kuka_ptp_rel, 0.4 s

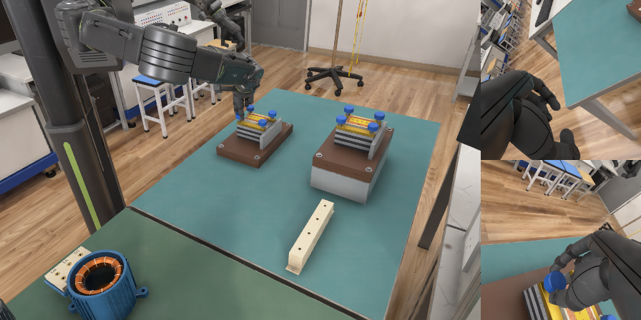R joints 90 52 -115 108 114 -38 -53, 436 -133 111, -1 0 -100, 1 100 0, 7, tips 6 26 105, 20 53 105, 5 38 59, -8 34 53, -18 33 47. L joints 102 82 -115 125 65 -44 30, 453 289 181, 0 0 -100, -93 38 0, 16, tips 14 -20 90, 14 -59 92, 5 -36 62, -8 -34 55, -18 -33 50. Torso joints 740. Base. Camera 354 -1074 617, 7 81 -58, 99 -11 -3

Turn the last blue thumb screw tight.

R: GRIP(0.0)
R: SET_thumb({thumb_x -4.5, thumb_y -19.2, thumb_z 6.5})
R: SET_index({index_x -4.4, index_y 19.0, index_z 7.0})
L: GRIP(15.4)
